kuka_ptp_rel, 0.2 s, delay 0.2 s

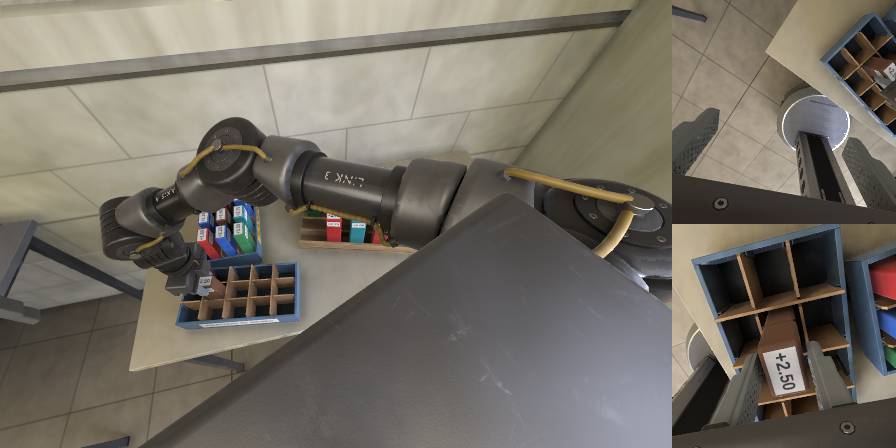R joints 81 -23 -119 53 -65 8 111, 492 107 972, 0 -1 -100, 86 -51 1, 39. L joints 127 48 -122 126 -73 18 164, 430 330 1237, 0 0 -100, 0 -100 0, 110. Torso joints 936. Base. Head -35 57. Camera 107 -39 1618, 44 -31 -84, -57 -82 0

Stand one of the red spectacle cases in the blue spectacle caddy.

R: PTP_REL {A1 2.95, A2 2.29, A3 3.04, A4 5.16, A5 -2.25, A6 -0.55, A7 1.82}
R: GRIP(58.4)
